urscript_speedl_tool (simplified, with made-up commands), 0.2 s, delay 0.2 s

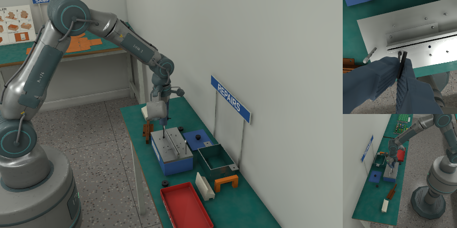R -58 732 1117, -1 100 1, -21 1 -98, 3. Base. Camera 898, -2 53 85, 100 3 0

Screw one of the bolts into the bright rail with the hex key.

speedl(in_tool([0.000, 0.000, -0.005, 0.00, 0.00, 0.00]), a=5)
rq_move(255)
set_base([0.000, 0.000, 0.00])
